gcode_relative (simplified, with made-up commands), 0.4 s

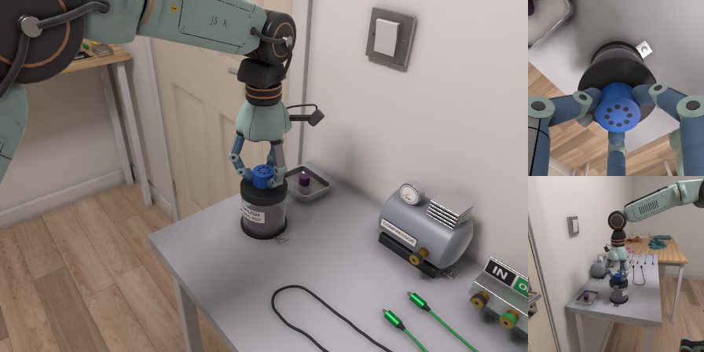R 482 202 121, 0 0 -100, -81 -59 0, 34, tips 0 -24 145, 24 12 145, -21 13 145. Base. Camera 227 -345 540, 35 74 -57, 91 -42 0

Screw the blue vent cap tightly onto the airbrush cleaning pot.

G91 G1 X-0.7 Y-1.0 Z1.7 A0.0 B0.0 C0.4 S35.2
M100 (thumb) 0.0 -26.8 12.7
M100 (index) 33.2 20.4 20.2
M100 (middle) -30.4 17.3 18.1
